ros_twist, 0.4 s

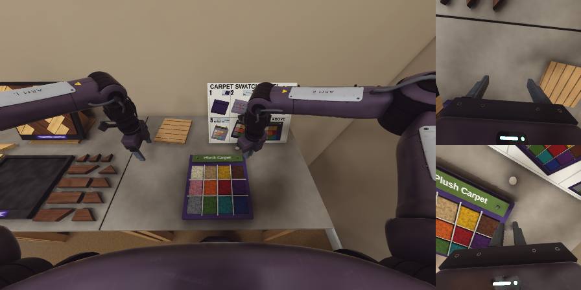R 492 -135 913, 0 0 -100, 51 -86 0, 18. L 502 305 940, 0 0 -100, 100 0 0, 84. Base. Head -1 52. Camera 132 1 1438, 62 -1 -79, -1 -100 0

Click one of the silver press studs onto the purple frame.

right_twist: {linear: {x: 0.009, y: 0.075, z: -0.029}, angular: {x: 0.00, y: 0.00, z: 0.00}}
right_gripper: {position: 0.009}
left_twist: {linear: {x: 0.000, y: 0.001, z: 0.000}, angular: {x: 0.00, y: 0.00, z: 0.00}}
left_gripper: {position: 0.084}
cmd_vel: {linear: {x: 0.000, y: 0.000}, angular: {z: 0.000}}
head: {pan: 0.00, tilt: 0.00}
